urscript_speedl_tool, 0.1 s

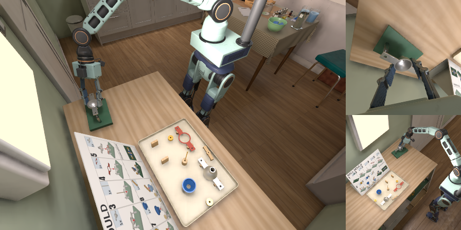R -368 591 512, -6 90 -43, 98 -2 -18, 56. Base. Camera 695, 2 80 60, 100 -3 0

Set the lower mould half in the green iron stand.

speedl(in_tool([0.009, -0.005, 0.030, 0.00, 0.00, 0.00]), a=5)
rq_move(170)
set_base([0.000, 0.000, 0.00])
